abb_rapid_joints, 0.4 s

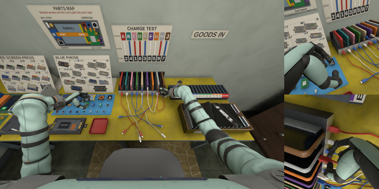R joints 29 22 -16 76 82 -68 154, 574 -121 889, 58 82 -5, -8 -1 -100, 1, tips 12 28 90, 21 48 92, 6 37 53. L joints 2 26 22 129 93 -108 60, 377 285 1013, 3 -57 -82, -100 -4 0, 14, tips 14 -21 91, 14 -58 91, 6 -37 62. Torso joints 320. Base. Head 0 49. Camera 96 0 1443, 62 0 -79, 0 -100 0
T_ROB_R: MoveAbsJ [28.7,21.9,-15.9,76.1,81.9,-67.9,153.9], vmax, fine, tool0;
T_ROB_R: g_MoveTo 1.4;
T_ROB_R: Set_thumb [12.4,28.4,89.8];
T_ROB_R: Set_index [21.2,47.7,92.5];
T_ROB_R: Set_middle [5.6,37.1,53.5];
T_ROB_L: MoveAbsJ [2.1,25.7,22.4,129.5,93.5,-108.4,60.4], vmax, fine, tool0;
T_ROB_L: g_MoveTo 13.9;
T_ROB_L: Set_thumb [14.0,-20.8,90.6];
T_ROB_L: Set_index [14.1,-57.8,91.4];
T_ROB_L: Set_middle [5.5,-36.9,61.9];
Set_torso [319.5];
Set_base [0.0,0.0,0.0];
Set_head [-0.2,48.7];

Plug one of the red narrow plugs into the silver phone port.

T_ROB_R: MoveAbsJ [29.2,21.8,-15.9,75.7,81.9,-67.8,153.7], vmax, fine, tool0;
T_ROB_R: g_MoveTo 0.0;
T_ROB_R: Set_thumb [17.2,40.6,84.7];
T_ROB_R: Set_index [17.5,34.8,84.5];
T_ROB_R: Set_middle [5.6,38.0,52.6];
T_ROB_L: g_MoveTo 14.6;
T_ROB_L: Set_thumb [14.1,-20.7,90.6];
T_ROB_L: Set_index [14.1,-57.9,91.4];
T_ROB_L: Set_middle [5.6,-37.0,61.8];
Set_base [0.2,0.0,0.0];
